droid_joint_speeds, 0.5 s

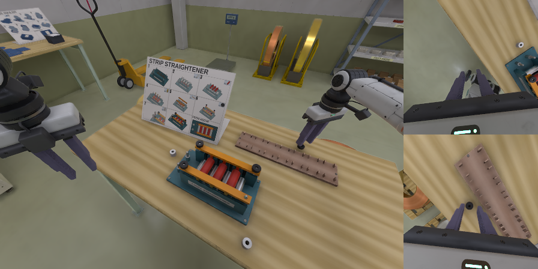R joints 79 34 -78 43 80 -88 -14, 610 -371 47, -1 1 -100, -38 92 2, 39. L joints 109 79 -96 129 101 -98 -93, 330 329 177, 0 0 -100, 61 -80 0, 35. Torso joints 346. Base. Camera 151 8 516, 70 7 -72, 10 -100 0

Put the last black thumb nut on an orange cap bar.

[-0.02, -0.01, 0.00, -0.04, -0.01, 0.02, -0.02, 0.70, 0.00, 0.00, 0.00, 0.00, 0.00, 0.00, 0.00, 0.72, 0.000, 0.000, 0.000, 0.000]
